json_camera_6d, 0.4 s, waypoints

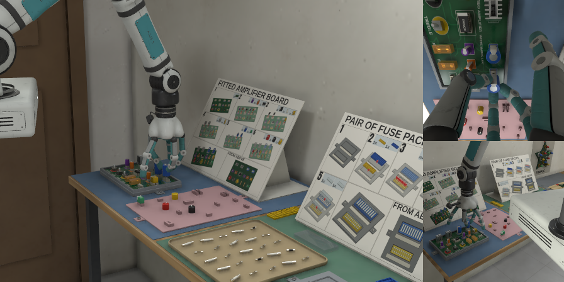R -130 72 1943, -1 96 27, 92 11 -37, 16, tips 0 -16 146, 89 -29 146, 10 13 146, -9 13 146, -88 -28 145. Base. Camera 650, 0 -96 -27
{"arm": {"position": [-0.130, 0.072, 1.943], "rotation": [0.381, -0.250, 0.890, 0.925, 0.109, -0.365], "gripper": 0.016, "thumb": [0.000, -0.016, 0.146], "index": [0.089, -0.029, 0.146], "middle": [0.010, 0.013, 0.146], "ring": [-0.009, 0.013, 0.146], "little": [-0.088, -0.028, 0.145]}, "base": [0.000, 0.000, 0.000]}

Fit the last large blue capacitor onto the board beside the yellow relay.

{"arm": {"position": [-0.130, 0.083, 1.946], "rotation": [0.379, -0.251, 0.891, 0.925, 0.109, -0.363], "gripper": 0.001, "thumb": [0.000, 0.001, 0.136], "index": [0.089, -0.029, 0.145], "middle": [0.001, 0.000, 0.137], "ring": [0.000, 0.000, 0.137], "little": [-0.089, -0.028, 0.145]}, "base": [0.000, 0.000, 0.000]}
